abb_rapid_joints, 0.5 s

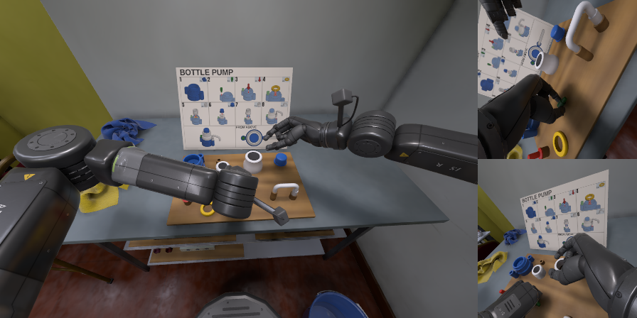R joints 112 64 -103 119 -100 24 -96, 506 -108 166, 0 82 -57, 100 0 0, 13, tips 15 27 125, 15 66 126, 7 44 75, -10 40 66, -21 39 60. L joints 98 15 -96 121 47 -96 74, 429 -4 30, 15 31 -94, -91 42 -1, 3, tips 16 -34 124, 16 -60 126, 7 -45 65, -10 -42 58, -21 -42 52. Torso joints 197. Base. Head -3 37. Camera 151 -6 463, 70 -4 -71, -5 -100 1
T_ROB_R: MoveAbsJ [111.8,64.0,-103.2,119.3,-100.2,24.4,-96.1], vmax, fine, tool0;
T_ROB_R: g_MoveTo 13.2;
T_ROB_R: Set_thumb [14.9,26.9,124.8];
T_ROB_R: Set_index [15.2,66.4,125.8];
T_ROB_R: Set_middle [6.5,44.0,74.6];
T_ROB_R: Set_ring [-9.8,39.9,66.4];
T_ROB_R: Set_little [-21.2,38.5,59.6];
T_ROB_L: MoveAbsJ [98.1,14.9,-96.3,120.7,46.5,-96.2,74.2], vmax, fine, tool0;
T_ROB_L: g_MoveTo 3.2;
T_ROB_L: Set_thumb [16.3,-34.0,124.0];
T_ROB_L: Set_index [15.7,-59.6,125.5];
T_ROB_L: Set_middle [6.7,-44.8,64.6];
T_ROB_L: Set_ring [-10.0,-42.1,57.8];
T_ROB_L: Set_little [-21.4,-41.6,52.0];
Set_torso [197.5];
Set_base [0.0,0.0,0.0];
Set_head [-2.7,37.3];

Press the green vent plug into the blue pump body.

T_ROB_R: MoveAbsJ [111.7,64.0,-103.2,119.3,-100.2,24.3,-96.1], vmax, fine, tool0;
T_ROB_R: g_MoveTo 13.0;
T_ROB_R: Set_thumb [14.9,26.8,124.8];
T_ROB_R: Set_index [15.1,66.6,125.8];
T_ROB_R: Set_middle [6.5,44.0,74.5];
T_ROB_R: Set_ring [-9.9,40.1,65.8];
T_ROB_R: Set_little [-21.0,38.4,59.5];
T_ROB_L: MoveAbsJ [98.2,14.8,-97.4,120.7,46.0,-95.5,74.9], vmax, fine, tool0;
T_ROB_L: g_MoveTo 0.0;
T_ROB_L: Set_thumb [17.4,-40.7,122.7];
T_ROB_L: Set_index [16.7,-52.9,124.4];
T_ROB_L: Set_middle [6.7,-44.8,64.7];
T_ROB_L: Set_ring [-10.1,-42.1,58.0];
T_ROB_L: Set_little [-21.1,-41.7,51.9];
Set_head [-2.8,37.3];
